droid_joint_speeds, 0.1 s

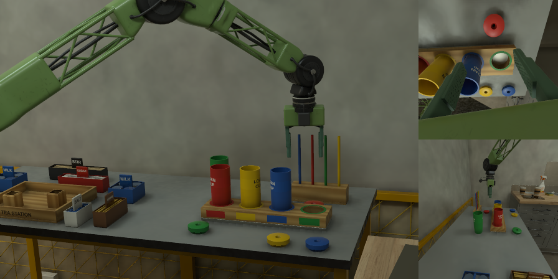R joints 0 56 68 0 56 -61, 1065 -6 179, 0 0 -100, 87 -49 0, 78. Torso joints 727. Base. Camera 192 -1573 675, 34 91 -24, 93 -36 -5

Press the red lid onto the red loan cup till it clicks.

[-0.02, 0.26, -0.20, 0.00, -0.04, 0.11, 0.25, 0.001, 0.000, 0.000, 0.00]
